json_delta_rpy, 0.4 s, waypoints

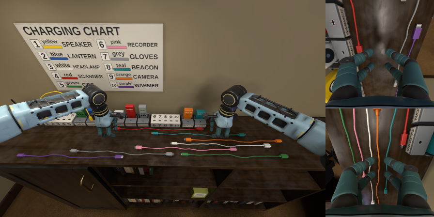R 518 -260 63, 0 0 -100, 100 0 0, 18, tips 19 -17 131, 19 17 131, -19 18 131, -19 -18 131. L 520 252 64, 1 0 -100, -100 2 0, 23, tips 19 19 131, 19 -20 131, -19 -20 131, -19 20 131. Base. Head 0 43. Camera 139 -1 576, 73 0 -68, 0 -100 0

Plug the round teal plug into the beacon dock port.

{"right": {"position": {"x": -0.6, "y": -0.6, "z": 0.2}, "index": {"index_x": 0.0, "index_y": 0.1, "index_z": 0.0}, "middle": {"middle_x": 0.0, "middle_y": -0.8, "middle_z": -0.1}}, "left": {"position": {"x": -0.5, "y": -0.5, "z": 0.5}, "rotation": {"roll": -0.1, "pitch": -0.1, "yaw": 0.0}, "index": {"index_x": 0.0, "index_y": 0.0, "index_z": -0.1}}, "base": {"forward": 1.3, "left": -99.0, "turn_left": 0.1}, "head": {"pan": 0.1, "tilt": 0.0}}
